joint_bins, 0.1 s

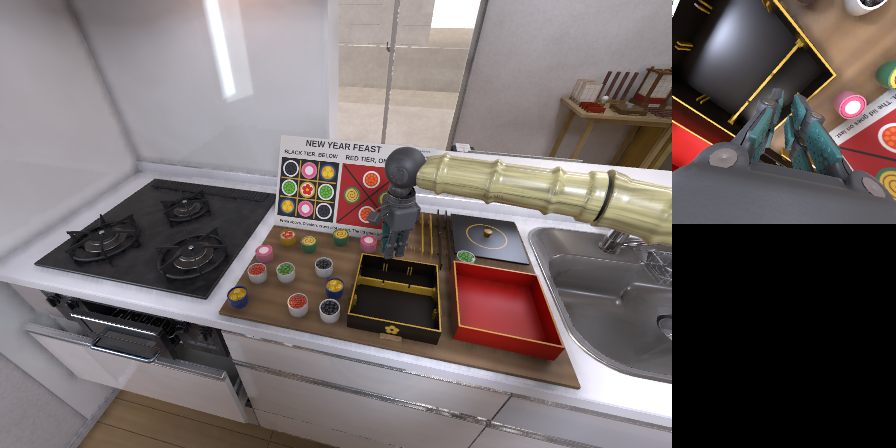R joints 98 36 83 105 95 86 -43, 720 -62 128, 0 0 -100, 93 37 0, 14. Torso joints 641. Base. Camera 136 10 652, 78 10 -61, 13 -99 0

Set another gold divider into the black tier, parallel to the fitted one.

128 128 128 124 129 128 110 32 128 128 128 128
